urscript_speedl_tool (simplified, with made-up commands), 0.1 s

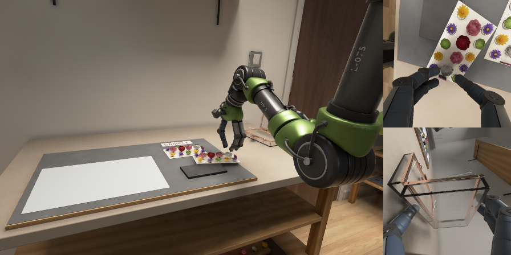R 458 258 1011, -99 -11 7, 11 -99 7, 104, tips 0 -61 146, 12 60 147, -12 60 147. L 144 269 730, 2 99 -11, -53 11 84, 26, tips 0 22 145, 12 -21 147, -12 -21 146. Base. Camera 337, 1 28 96, 100 -4 0

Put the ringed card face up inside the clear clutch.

right: speedl(in_tool([0.000, 0.000, 0.000, 0.00, 0.00, 0.00]), a=5)
right: rq_move(75)
right: set_thumb([0.000, 0.000, 0.000])
right: set_index([0.000, 0.000, 0.000])
right: set_middle([0.000, 0.000, 0.000])
left: speedl(in_tool([-0.001, 0.003, 0.053, 0.00, 0.00, 0.00]), a=5)
left: rq_move(202)
left: set_thumb([0.000, 0.000, 0.000])
left: set_index([0.000, 0.000, 0.000])
left: set_middle([0.000, 0.000, 0.000])
set_base([0.000, 0.000, 0.00])
